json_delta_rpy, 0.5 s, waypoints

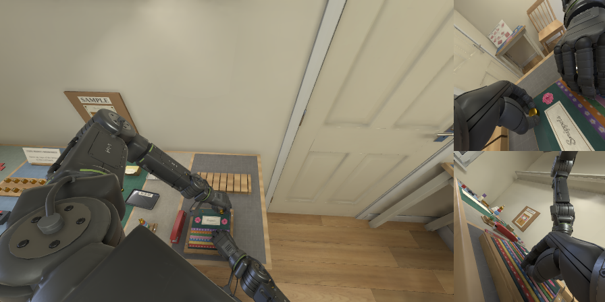R 271 205 39, 17 63 -76, 20 73 65, 0, tips 7 36 101, 17 35 103, 3 43 106, -11 40 102, -23 40 92. L 376 236 50, 0 0 -100, -57 82 0, 11, tips 14 -27 104, 20 -52 104, 4 -50 104, -8 -34 48, -18 -34 43. Base. Head 33 46. Camera 120 46 739, 58 38 -72, 54 -84 0

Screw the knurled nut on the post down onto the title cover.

{"right": {"position": {"x": 0.3, "y": -0.1, "z": -1.7}, "rotation": {"roll": -0.1, "pitch": 0.2, "yaw": 0.0}, "thumb": {"thumb_x": 0.6, "thumb_y": -1.3, "thumb_z": 0.7}, "index": {"index_x": 0.0, "index_y": -0.3, "index_z": 0.3}, "middle": {"middle_x": 0.6, "middle_y": -4.4, "middle_z": -2.0}, "ring": {"ring_x": 0.0, "ring_y": -0.2, "ring_z": -0.1}, "little": {"little_x": 0.1, "little_y": 0.0, "little_z": 0.0}}, "left": {"position": {"x": 0.1, "y": -0.2, "z": -0.1}, "rotation": {"roll": 0.0, "pitch": 0.0, "yaw": -0.8}, "grip": 0.00, "thumb": {"thumb_x": -2.5, "thumb_y": -12.8, "thumb_z": -4.1}, "index": {"index_x": -0.8, "index_y": 5.9, "index_z": -1.4}, "middle": {"middle_x": 1.0, "middle_y": 3.5, "middle_z": -1.0}, "ring": {"ring_x": 0.0, "ring_y": -1.2, "ring_z": -1.2}, "little": {"little_x": 0.1, "little_y": -0.5, "little_z": -0.5}}}
